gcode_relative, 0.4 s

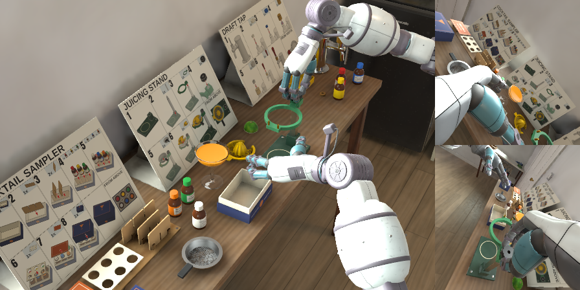R 657 -300 217, -1 0 -100, 44 90 -1, 24, tips 21 37 152, 34 79 154, 9 82 154. L 643 23 240, 41 -84 -35, -80 -52 31, 119, tips 21 13 152, 30 -130 154, 6 -130 154. Base. Camera 423 1129 1163, 26 -74 -63, -95 -33 0

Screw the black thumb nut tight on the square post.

T1 G91 G1 X0.8 Y0.1 Z-1.4 A-0.6 B-0.4 C-40.1 S7.9
T1 M100 (thumb) 0.5 2.0 -0.3
T1 M100 (index) -0.4 -2.8 -1.4
T1 M100 (middle) 0.1 -3.1 -1.2
